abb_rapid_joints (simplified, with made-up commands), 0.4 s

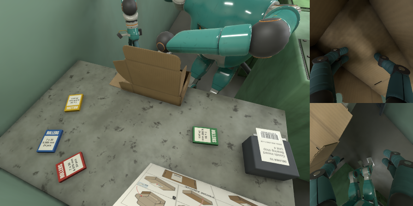R joints 77 104 -48 133 -83 67 -13, 416 -289 836, 16 16 -97, -38 -90 -21, 104, tips 0 -61 146, 12 60 147, -12 59 147. L joints 133 39 -98 97 -74 71 58, 474 -19 820, 0 0 -100, 92 -40 0, 61, tips 0 40 145, 12 -39 147, -12 -39 147. Torso joints 351. Base. Camera 853 309 1378, -39 -43 -81, -69 73 -5
T_ROB_R: MoveAbsJ [77.1,104.4,-47.6,132.8,-83.2,67.2,-13.3], v10, fine, tool0;
T_ROB_R: g_MoveTo 103.6;
T_ROB_R: Set_thumb [0.0,-61.1,145.6];
T_ROB_R: Set_index [11.5,59.9,146.7];
T_ROB_R: Set_middle [-11.5,59.3,146.8];
T_ROB_L: MoveAbsJ [133.1,38.9,-97.9,97.1,-74.5,71.0,58.1], v10, fine, tool0;
T_ROB_L: g_MoveTo 61.5;
T_ROB_L: Set_thumb [0.0,39.7,145.1];
T_ROB_L: Set_index [11.5,-38.9,146.5];
T_ROB_L: Set_middle [-11.5,-38.9,146.6];
Set_torso [351.3];
Set_base [0.0,0.0,0.0];

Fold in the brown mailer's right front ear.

T_ROB_R: MoveAbsJ [77.1,104.3,-47.7,132.4,-83.1,67.3,-13.6], v10, fine, tool0;
T_ROB_R: g_MoveTo 103.8;
T_ROB_R: Set_thumb [0.0,-61.6,145.5];
T_ROB_R: Set_index [11.5,59.7,146.6];
T_ROB_R: Set_middle [-11.5,59.6,146.8];
T_ROB_L: MoveAbsJ [132.1,38.4,-98.5,96.9,-75.7,70.0,58.4], v20, fine, tool0;
T_ROB_L: g_MoveTo 62.4;
T_ROB_L: Set_thumb [0.0,39.9,145.1];
T_ROB_L: Set_index [11.5,-38.9,146.7];
T_ROB_L: Set_middle [-11.5,-39.0,146.8];
